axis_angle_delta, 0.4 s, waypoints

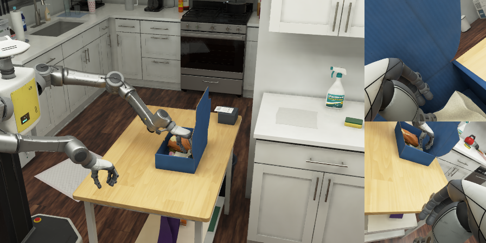R 635 -304 191, 0 0 -100, 65 76 0, 29, tips 15 28 135, 25 73 136, 7 73 135, -11 74 131. L 901 221 82, 27 -2 -96, -96 9 -28, 23, tips 15 -31 134, 25 -70 135, 6 -70 136, -11 -70 131. Base. Camera 1273 -1701 1245, -18 87 -45, 98 21 0

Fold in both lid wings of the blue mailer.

right position: 0.0 0.0 0.0; gripper: 2.9; thumb: 0.0 0.1 0.0; index: 0.0 0.0 0.0; middle: 0.0 0.0 0.0; ring: 0.0 0.0 0.0
left position: -6.2 1.3 10.6; rotation: 0.02 0.99 0.17 3.6; gripper: 2.3; thumb: 0.0 0.0 0.1; index: 0.0 0.0 0.0; middle: 0.0 0.0 0.0; ring: 0.0 0.0 0.0
base: 0.0 0.0 0.0
